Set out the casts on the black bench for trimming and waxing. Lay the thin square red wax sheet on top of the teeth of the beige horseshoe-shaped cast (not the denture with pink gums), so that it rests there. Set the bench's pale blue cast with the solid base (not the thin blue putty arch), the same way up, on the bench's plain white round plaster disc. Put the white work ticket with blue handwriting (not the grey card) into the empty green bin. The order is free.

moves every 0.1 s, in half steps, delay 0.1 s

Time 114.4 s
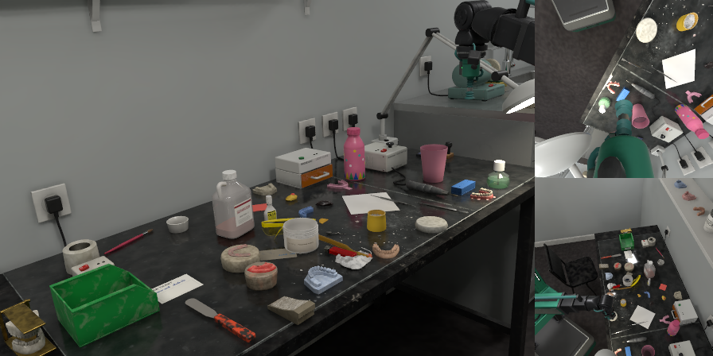C518 R624554548500600500400500508040e633513526

hold
R489502504500502500500
R472506508500504500500
R452512515500506500500
R434518518500506500500
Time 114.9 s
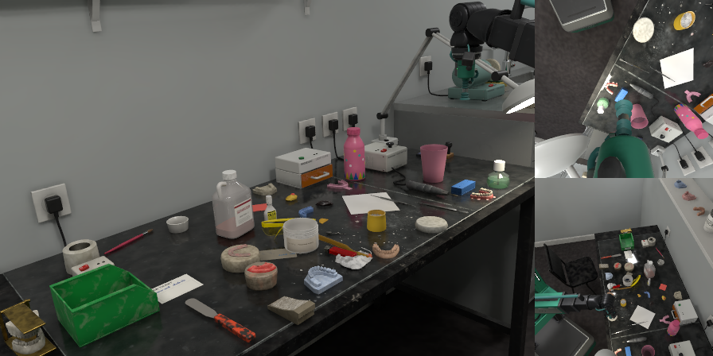C518 R621555549500600500400500510040e631514527

R416522524500508500500
R402524528500508500500
R395526530500508500500
R395526530500510500500
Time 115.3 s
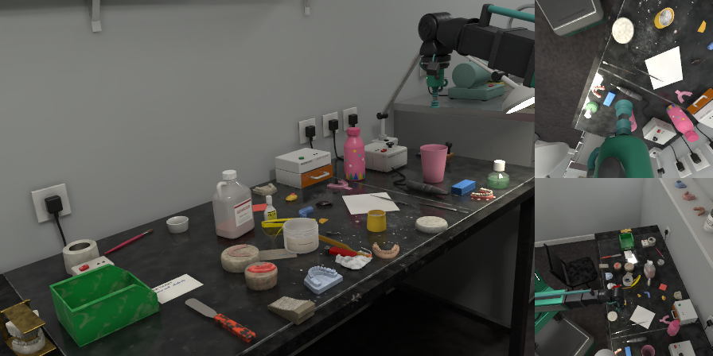C518 R603560555501600500401501515040e616517532

R394526532500510503500
R394528532500510503500
R395528530500510500500
R396526529500512500500
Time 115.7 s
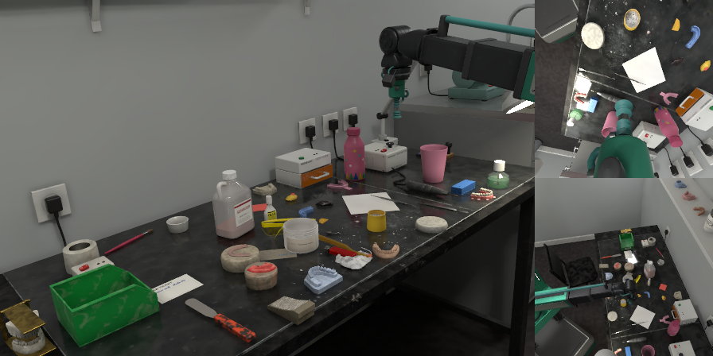C518 R580566561500600500403500522040e596521540

R394526532500512500500
R394526532502512501500
R395526530502512501500
R396526529499512502500
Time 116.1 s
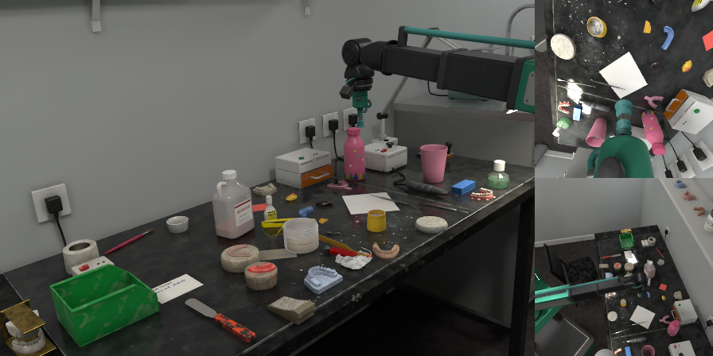C518 R558571568501600500405500531040e576526547

R395528530499512502500
R394528532500512500500
R395526530500510500500
R395526530502510501500
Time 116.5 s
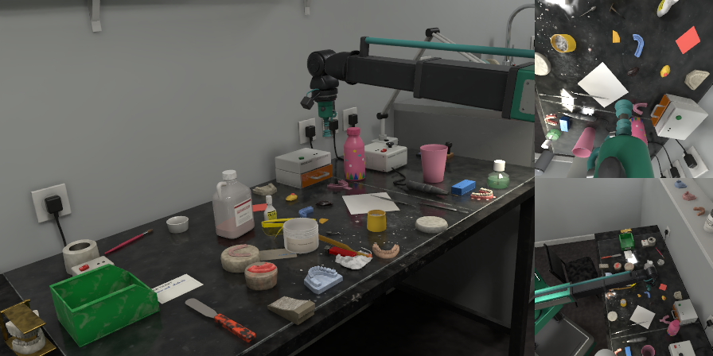C518 R536577574501600500408501539040e555531555

R395528530502512501500
R398530530500512500500
R398536530499510502500
R401544530499510502500
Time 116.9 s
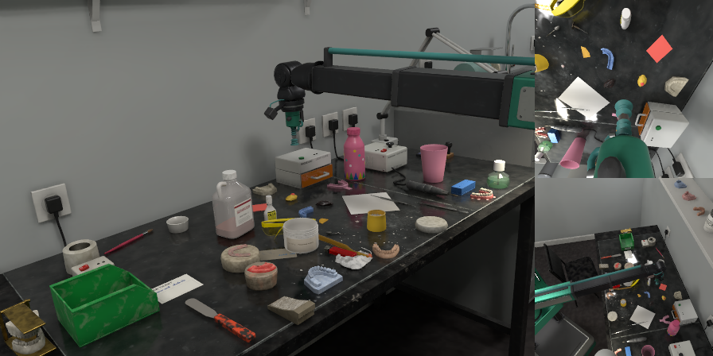C518 R514583580501600500411500546040e534536562

R406554526500510500500
R410564524500510500500
R428572521502508501500
R445574517502506501500
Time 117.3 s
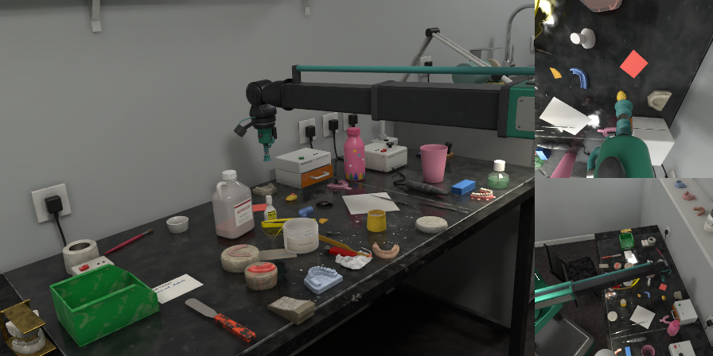C518 R494596586500600500415501552040e514546568

R464570509500506500500
R481558505500506500500
R493544502
R499522502500502500500
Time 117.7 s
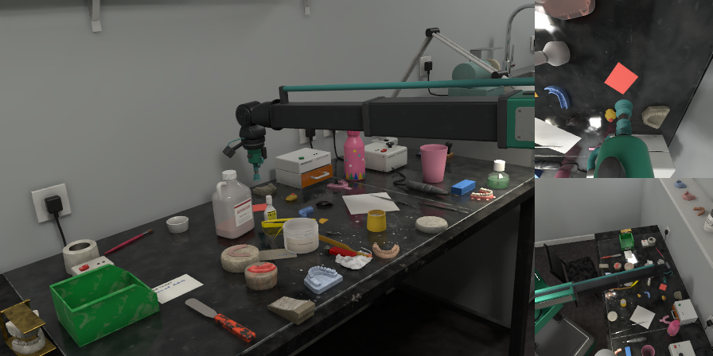C518 R488610588500600500417500556040e506559571

R500510500
R500506500
hold
hold
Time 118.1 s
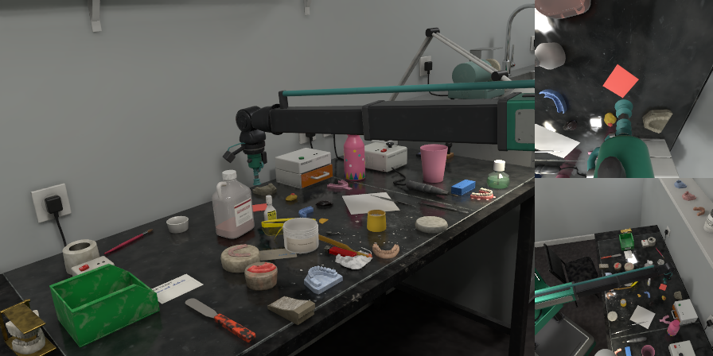C518 R487612588501600500417500556040e506562571

R500502500500500500460
R503520497
R505540491
R503558490
R502566491
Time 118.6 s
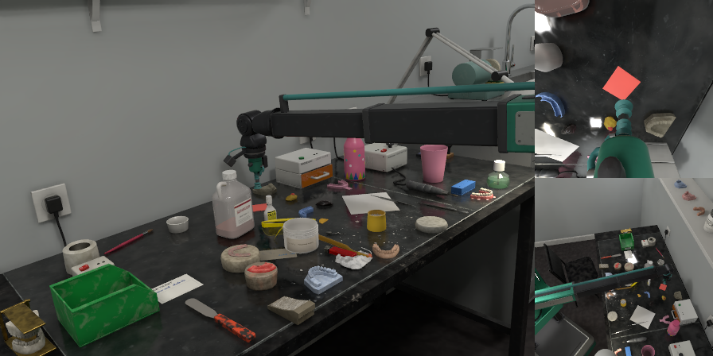C518 R488616587501600500417500556040e506566570

R501562496
R501550498
R500530500
R503518500
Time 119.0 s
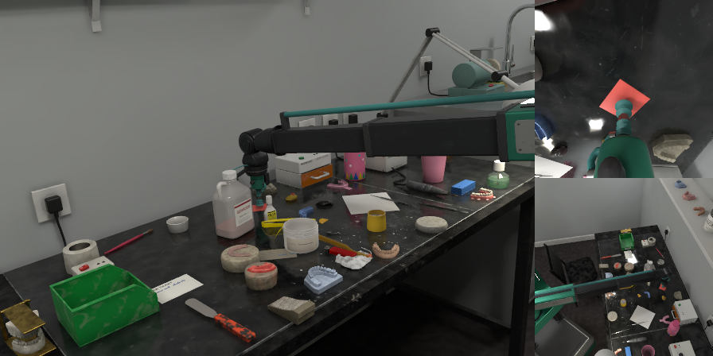C518 R488628586501600500417501556000e506577569

R500510500
hold
hold
R500490500
R500470500
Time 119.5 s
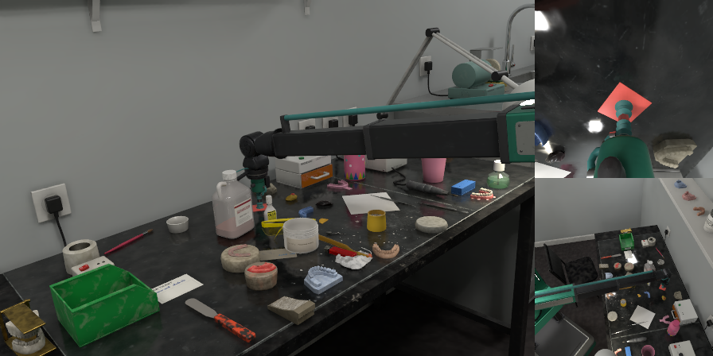C518 R488630586500600500417500556000e506579569

R500442500
R503422500
R504406498499502502500
R506400492500504500500
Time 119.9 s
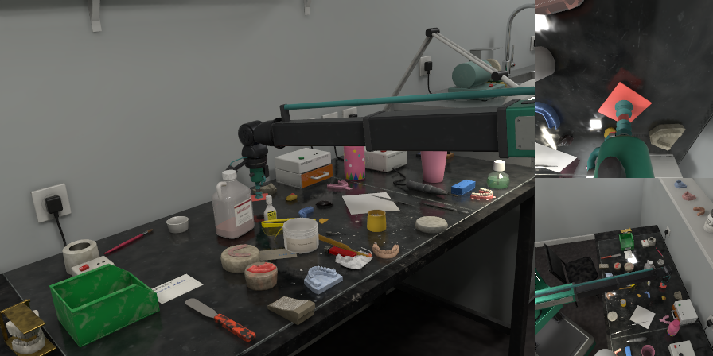C518 R488619586500600500417500556000e506569569

R523404472500506500500
R541426451500506500500
R559458432500506500500
R566482420500506500500
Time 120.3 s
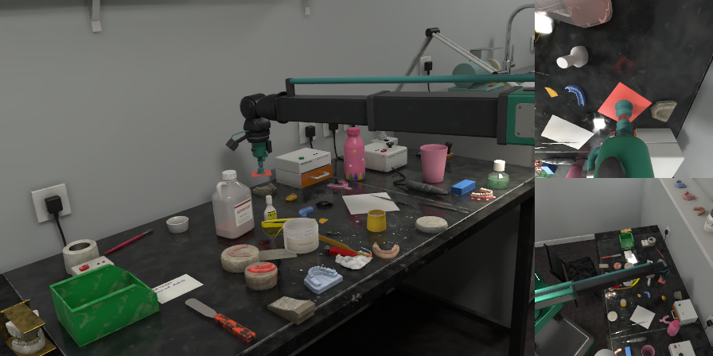C518 R493601581500600500420500559000e511552564

R570498415500508500500
R570500415500508500500
R571500413500508500500
R569500417500508500500
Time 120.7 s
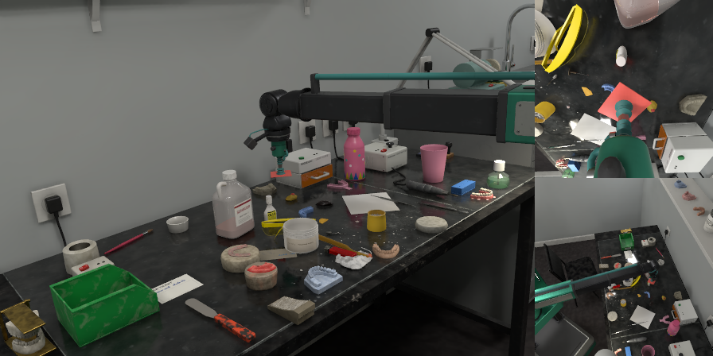C518 R507599563500600500423500564000e526550547

R571502416498510499500
R571500416498510499500
R570500415500510500500
R570500415500510500500
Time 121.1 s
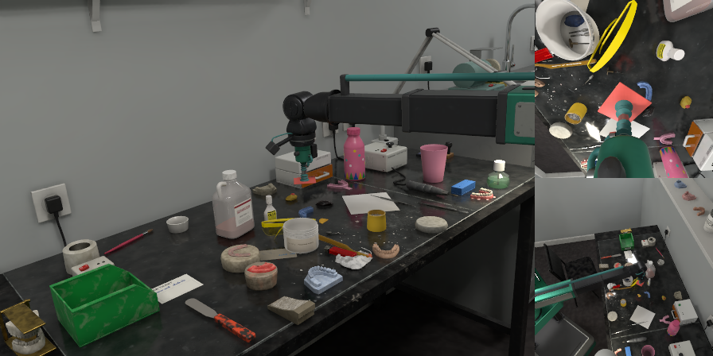C518 R522599545500600500427500569000e541550529

R569500417500508500500
R573500415500508500500
R571500416500508500500
R571500416498510499500
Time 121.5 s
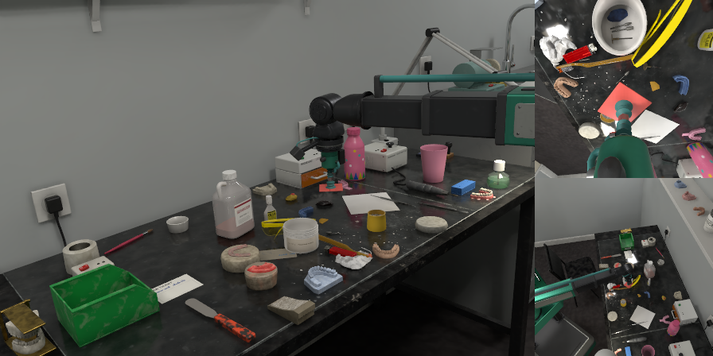C518 R537599527500600501432499573000e556550512

R571500413498510499500
R569500417500508500500
R564504423500506500500
R557512430500506500500
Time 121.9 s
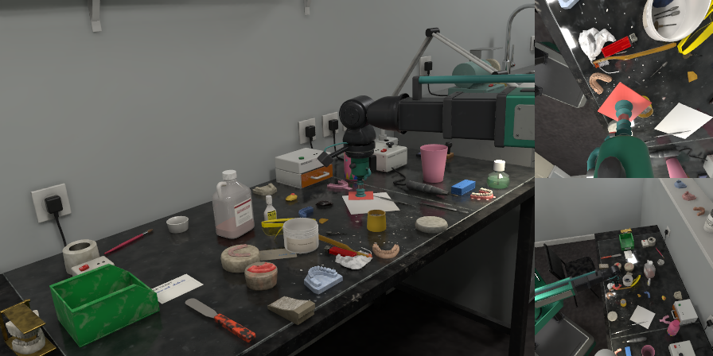C518 R551599509500600500437500578000e572550495

R542522449500506500500
R528530469
R514526486497502500500
R504516495
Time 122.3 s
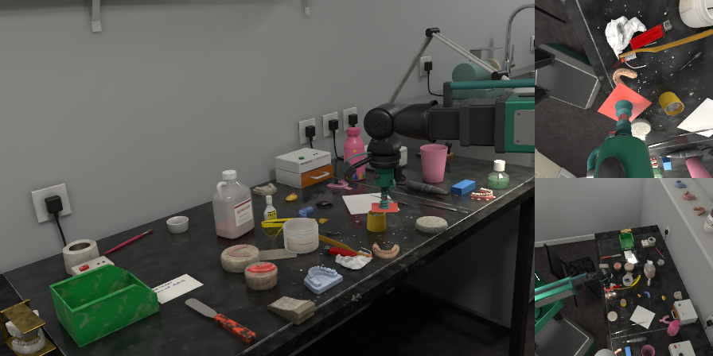C518 R561604498500600500440500580000e582555483

R500508500
R500504500
R500502500
hold
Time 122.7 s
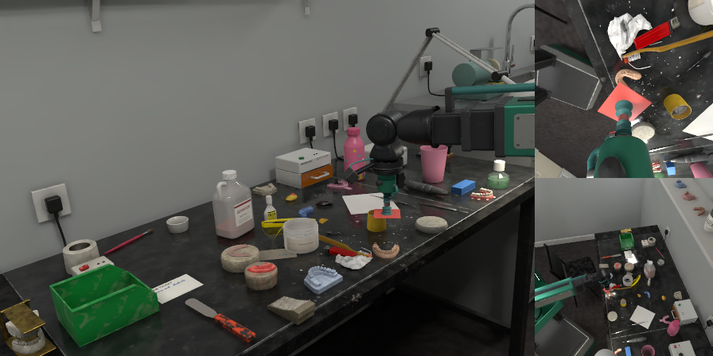C518 R561605498500600499440500580000e582555484

hold
R500514500
R499532502503500500500
R500546503
R500552503500500500500
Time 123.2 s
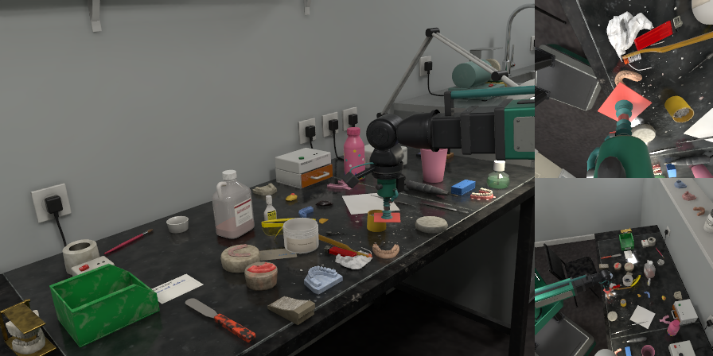C518 R561609498500600500440500580000e582558483

R500556503
R499552502
R500546500
R500536500
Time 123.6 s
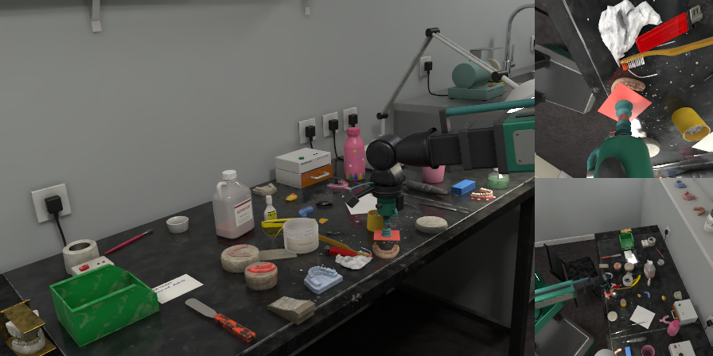C518 R561620498500600500440500580000e581567484

R500524500
R500514500
hold
hold
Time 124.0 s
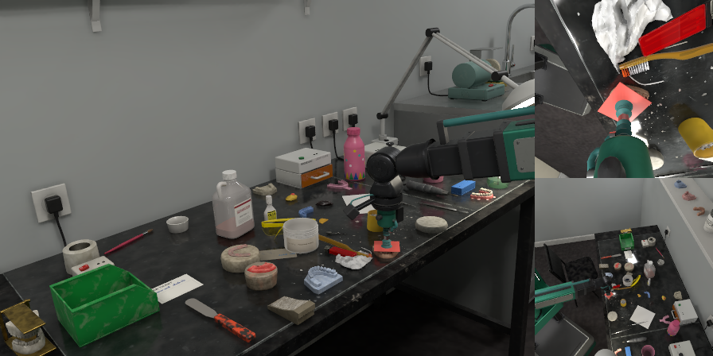C518 R561625498500600500440500580000e581572484

R500500500500500500530
R500498500
R500492500
R500486500
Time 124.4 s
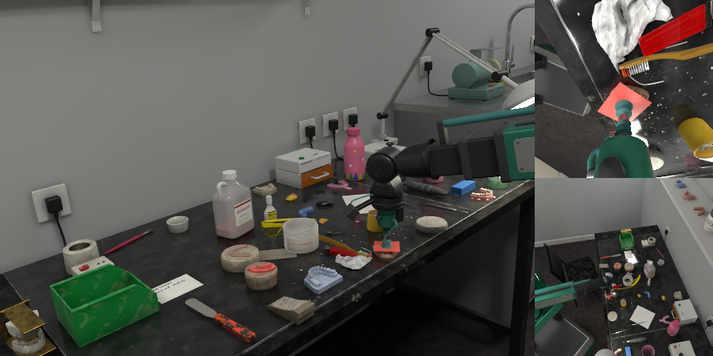C518 R561625498500600500440500580000e581572484

R500474500
R498462499
R494448495
R488436490
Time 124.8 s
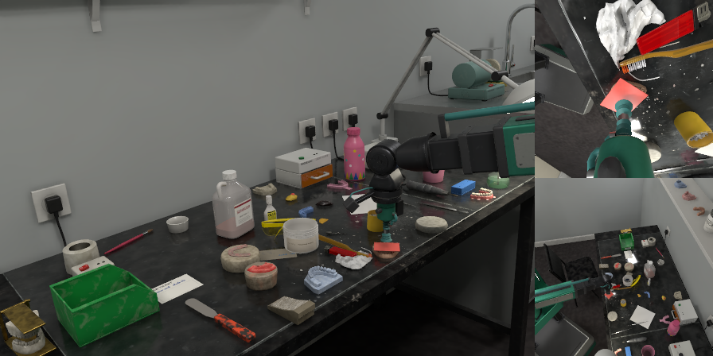C518 R561620498500600500440500580040e581568484

R474426481
R462424471
R443436459
R433456450
